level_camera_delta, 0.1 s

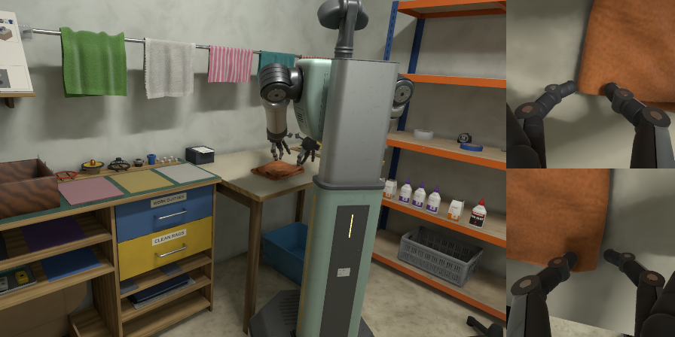R 281 474 1725, -29 95 11, 54 7 84, 30, tips 0 -24 145, 23 103 129, 0 23 147, -23 102 129. L 167 477 1818, 16 97 -18, -52 -7 -85, 31, tips 0 25 145, 23 -103 129, 0 -24 146, -23 -103 129. Base. Camera 1286, 2 29 96, 100 -6 0

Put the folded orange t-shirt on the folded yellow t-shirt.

R499506500498500501499t500500500i500500499m500500500r500500501 L499505500499500501499t500500500i500500500m500500500r500500500 B500500500
